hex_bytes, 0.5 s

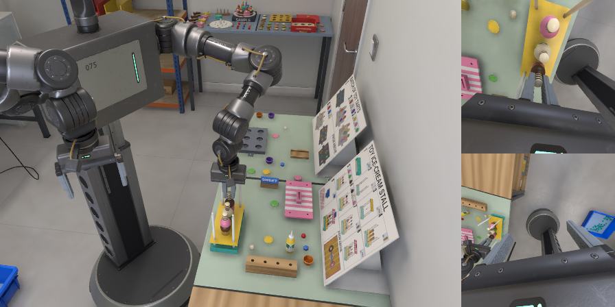R -321 583 622, 0 100 0, -94 0 -34, 110. L -20 879 887, 0 100 0, -99 0 15, 14. Base. Camera 1019, -1 62 78, 100 2 0

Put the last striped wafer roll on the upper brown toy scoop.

8008008008008008000007FF80585F800800800FEF800800800
